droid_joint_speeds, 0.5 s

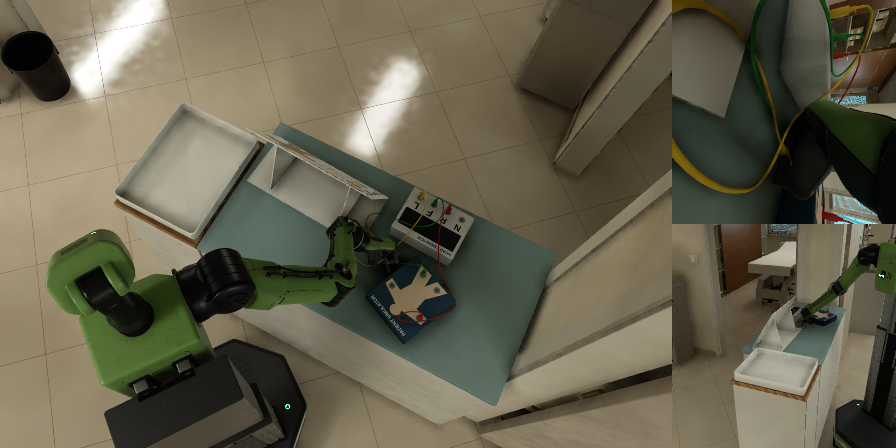R joints -14 42 56 -79 70, 92 -628 832, -70 -2 -72, 1 -100 1, 1, tips 17 35 106, 19 58 107, 7 44 70, -10 40 62. Torso joints 874. Base. Camera -320 -176 2526, 33 -20 -92, -45 -89 3

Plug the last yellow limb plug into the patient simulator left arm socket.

[-0.11, 0.07, 0.27, -0.23, 0.04, 1.00, -0.002, -0.001, 0.002, -0.002, 0.002, 0.003, 0.000, 0.000, -0.009, 0.000, 0.002, -0.009, 0.000, 0.000, 0.000, 0.000]
